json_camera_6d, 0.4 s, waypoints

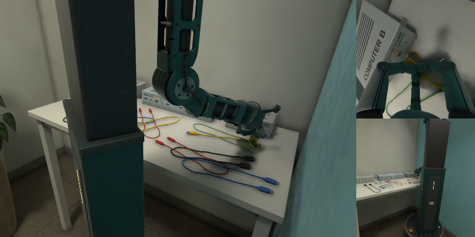R 296 58 895, 32 58 75, -41 80 -44, 1, tips 0 -5 135, 9 5 138, -9 5 138. Base. Camera 454, 5 -90 -43
{"arm": {"position": [0.296, 0.058, 0.895], "rotation": [0.854, 0.169, -0.492, -0.411, 0.799, -0.440], "gripper": 0.001, "thumb": [0.000, -0.005, 0.135], "index": [0.009, 0.005, 0.138], "middle": [-0.009, 0.005, 0.138]}, "base": [0.000, 0.000, 0.000]}

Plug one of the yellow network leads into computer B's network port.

{"arm": {"position": [0.302, 0.053, 0.904], "rotation": [0.858, 0.151, -0.490, -0.389, 0.814, -0.431], "gripper": 0.000, "thumb": [0.000, -0.001, 0.132], "index": [-0.003, -0.002, 0.129], "middle": [0.003, -0.002, 0.129]}, "base": [0.000, 0.000, 0.000]}
